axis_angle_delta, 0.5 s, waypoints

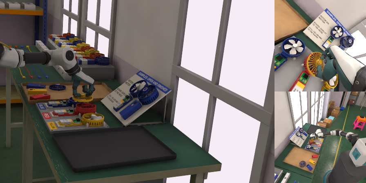R 428 -588 91, 0 0 -100, 92 -38 0, 11, tips 17 28 107, 18 63 108, 7 44 67, -10 42 59, -21 40 54. Base. Camera -831 -1784 645, 78 56 -28, 60 -79 9

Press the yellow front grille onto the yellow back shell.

position: -4.6 -10.4 -1.5; rotation: -0.01 0.06 -1.00 4.9; gripper: 0.0; thumb: 0.0 0.2 -0.1; index: 0.1 -0.5 -0.2; middle: 0.0 0.0 -0.1; ring: 0.0 0.0 -0.1; little: 0.1 0.0 0.0
base: 0.0 0.0 0.0
